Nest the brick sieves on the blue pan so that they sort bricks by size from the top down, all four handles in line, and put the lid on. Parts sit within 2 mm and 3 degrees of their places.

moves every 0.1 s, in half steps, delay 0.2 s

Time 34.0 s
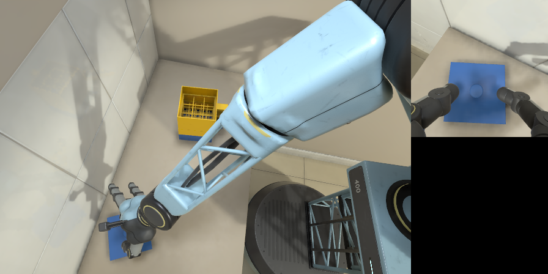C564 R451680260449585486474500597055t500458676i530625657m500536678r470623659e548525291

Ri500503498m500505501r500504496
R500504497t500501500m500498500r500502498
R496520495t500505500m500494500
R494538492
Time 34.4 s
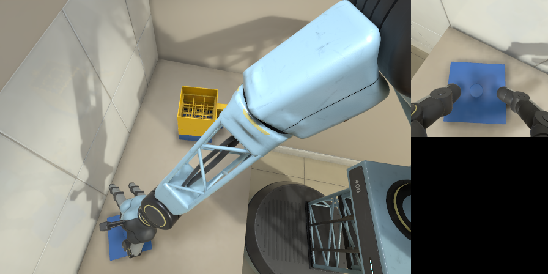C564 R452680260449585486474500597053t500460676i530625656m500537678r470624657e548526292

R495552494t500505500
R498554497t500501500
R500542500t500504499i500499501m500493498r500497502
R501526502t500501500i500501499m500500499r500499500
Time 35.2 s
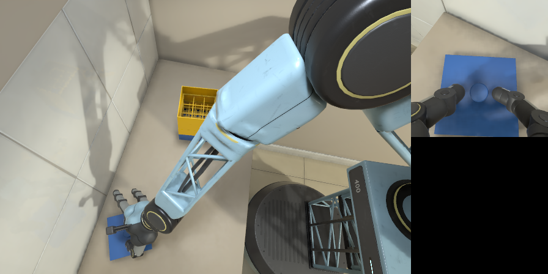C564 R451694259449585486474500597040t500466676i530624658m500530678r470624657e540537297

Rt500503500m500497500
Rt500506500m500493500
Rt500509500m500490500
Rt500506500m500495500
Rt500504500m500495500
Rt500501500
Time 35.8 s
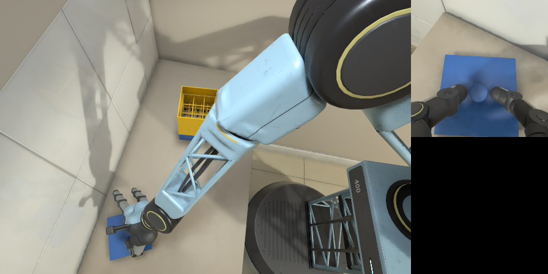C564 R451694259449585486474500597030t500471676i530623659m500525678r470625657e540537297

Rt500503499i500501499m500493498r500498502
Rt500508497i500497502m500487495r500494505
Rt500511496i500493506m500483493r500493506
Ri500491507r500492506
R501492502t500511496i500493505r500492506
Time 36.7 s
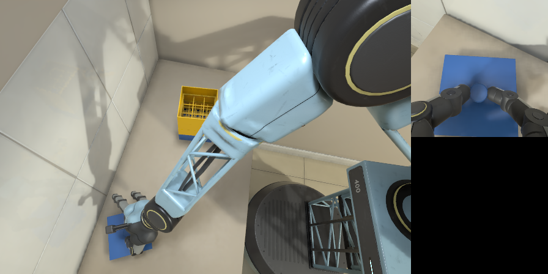C564 R451691260449585486474500597021t500475675i530611668m500520677r470612666e541536297

R537408567500506500500i500494503r500492505
R544414582499508498500i500499500r500492505
R547420590499510498500i500496502r500492504
R548426592500510500500i500495502r500494503
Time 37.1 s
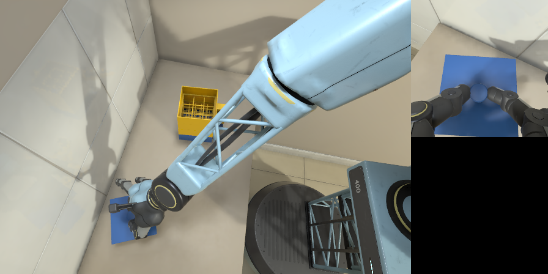C564 R457673272448585488477500597021t500476675i530601673m500520677r470603672e554521297

R551432595500510500500
R552438596499510498500i500496502r500497501
R552444599499510498500
R553448601500510500500
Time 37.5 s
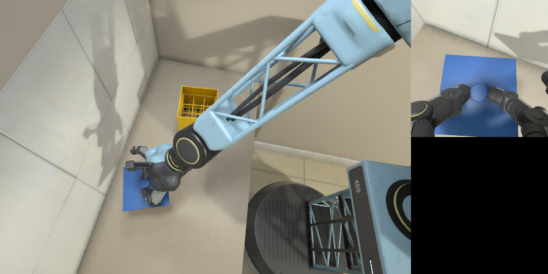C564 R468657292447585492485500599021t500476675i530597675m500520677r470596676e572508303

R554452602500510500500
R556456604500508500500
R556462604500508500500
R555468607499510498500
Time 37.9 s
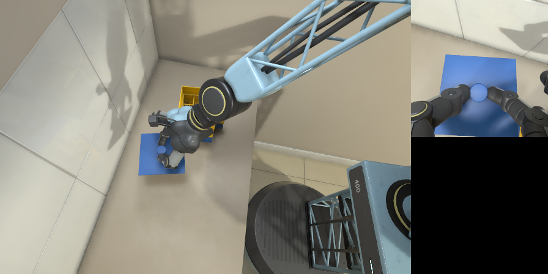C564 R480646314447585496492500600021t500476675i530596676m500520677r470594676e589501308

R558474607499510498500
R556484608500510500500
R558496610500510500500
R552510599500508500500
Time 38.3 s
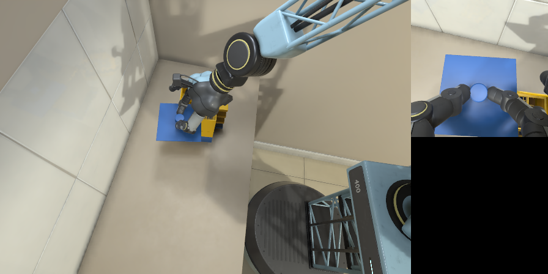C564 R492640337447585499499500600021t500476675i530596676m500520677r470594676e602497313

R544522580500508500500
R533528558
R520526535502504499500
R509516518
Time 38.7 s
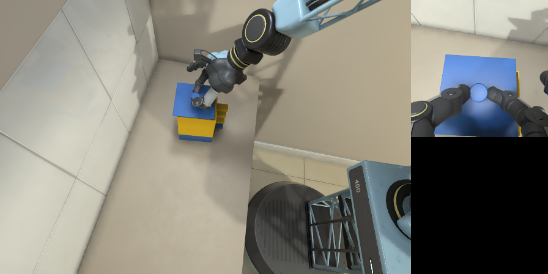C564 R502643357447585502505501600021t500476675i530596676m500520677r470594676e610499322

R502506503
hold
hold
R500502500
R500506500
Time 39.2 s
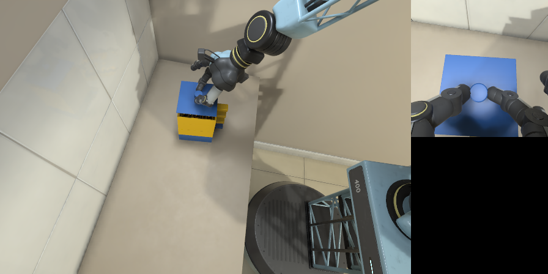C564 R504646361447585503506500600021t500476675i530596676m500520677r470594676e611501326

R500510500
R500512500499500498500
R502512499
R500510500
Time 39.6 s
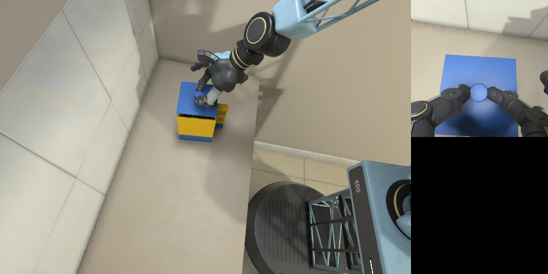C564 R504647361447585503506500600021t500476675i530596676m500520677r470594676e610502328

R500510500500498500500
R500510500
R500510500
R502510499
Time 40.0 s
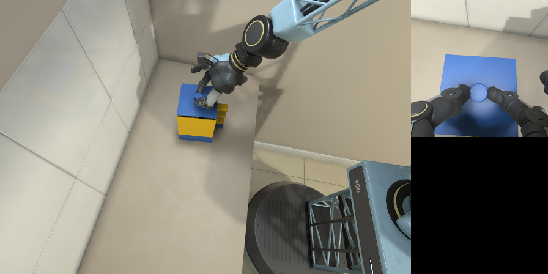C564 R504650361448585502506501600021t500476675i530596676m500520677r470594676e609503329

R502512499
R500510500
R500506500
R500500500
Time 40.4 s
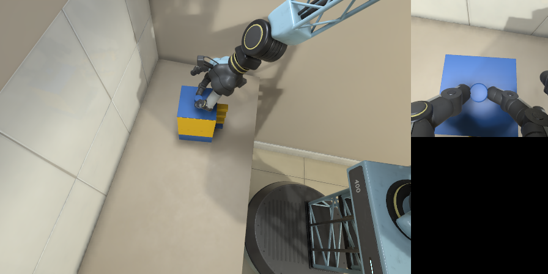C564 R504652361448585502505501600021t500476675i530596676m500520677r470594676e609505332

hold
R500500500
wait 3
Rt500508498i500499500m500489497
R500498500t500502499m500497499
Rt500499500i500501500m500501500
Ri500501500
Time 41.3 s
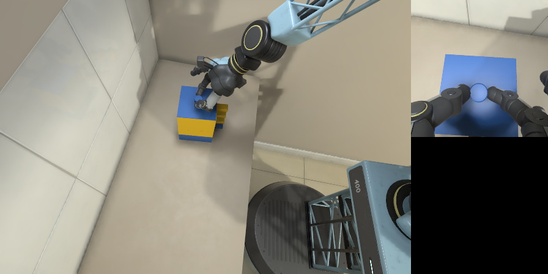C564 R504652361448585502505501600021t500475675i530596676m500520677r470594676e609505332

Rt500499500
R500498500t500499500m500501500
R500488500t500496500m500503500
R502476499t500492500i500510494m500509500r500511494
R506456495t500489500i500516490m500511500r500520489
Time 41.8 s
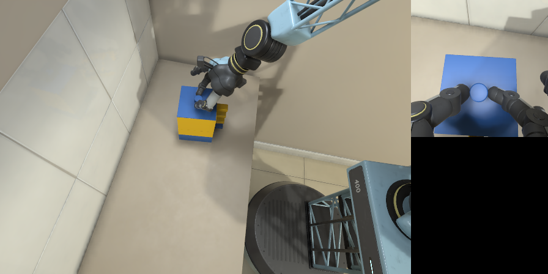C564 R504652361448585502505501600025t500474676i530596676m500522678r470594676e609505332

R514438489t500488500i500517490m500513500r500520489
R531434478t500488500i500516489m500512500r500515490
R547444466t500488500i500513491m500512500r500512491
R551460465t500487500i500510492m500512500r500509492
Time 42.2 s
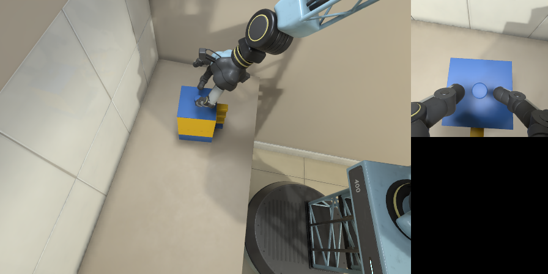C564 R505643360448585502505500600045t500464676i530609668m500533678r470611668e612499324

R547474469t500487500m500512500r500507494
R533488477t500487500i500502498m500512500
R521496484t500492500i500504496m500509500
Rt500495500
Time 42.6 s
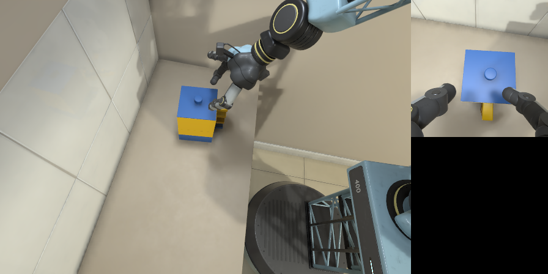C564 R516634353448585503506500600073t500451676i530622660m500547678r470623658e621492311

R504500499
hold
hold
hold
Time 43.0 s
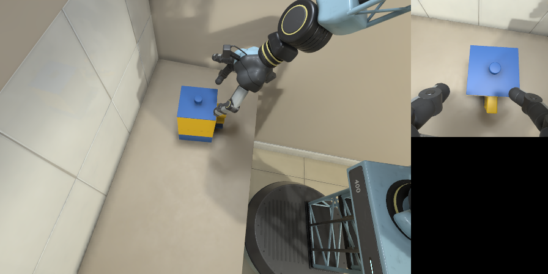C564 R518633351448585502505500600089t500443676i530622660m500555678r470624657e623491308

hold
hold
hold
hold
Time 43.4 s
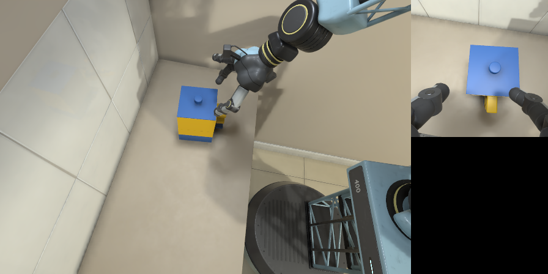C564 R518633351448585502505500600089t500443676i530622660m500555678r470624657e623491308

hold
hold
hold
hold
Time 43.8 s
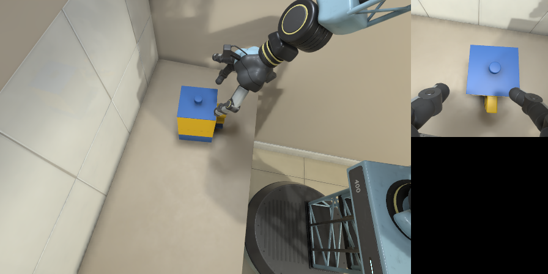C564 R518633351448585502505500600089t500443676i530622660m500555678r470624657e623491308

done
